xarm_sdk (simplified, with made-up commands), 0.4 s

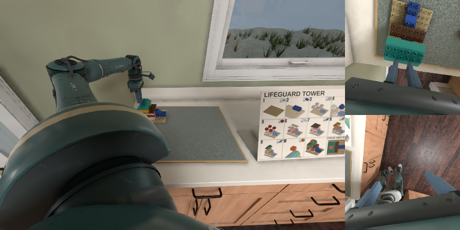R 384 -272 466, 0 0 -100, 0 -100 0, 110. L 261 713 125, 0 0 -100, -57 -82 0, 22. Base. Head 57 37. Camera 76 73 498, 43 67 -60, 84 -54 0
right.set_servo_cartesian([383.9, -272.2, 465.7, -180.0, 0.0, 0.0])
right.set_gripper_position(850)
left.set_servo_cartesian([261.4, 713.5, 124.8, -179.8, -0.1, -35.0])
left.set_gripper_position(167)
base.move(0.0, 0.0, 0.0)
head.move(57.3, 37.1)

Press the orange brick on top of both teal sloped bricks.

right.set_servo_cartesian([384.1, -271.7, 465.3, -180.0, 0.0, 0.0])
left.set_servo_cartesian([261.4, 711.1, 126.3, -179.8, 0.0, -34.7])
